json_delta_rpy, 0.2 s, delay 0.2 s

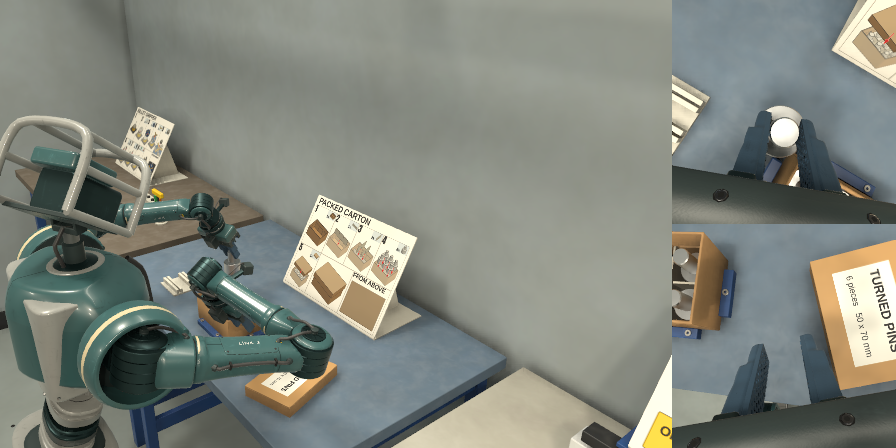R 381 17 149, 48 15 -86, 29 -96 0, 29. L 548 371 150, 47 16 -87, 33 -94 1, 23. Base. Camera -222 -1098 958, 57 72 -40, 79 -62 1

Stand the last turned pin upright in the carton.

{"left": {"position": {"x": -36.4, "y": -25.3, "z": -1.3}, "rotation": {"roll": 0.1, "pitch": 0.1, "yaw": 0.5}, "grip": 0.12}}
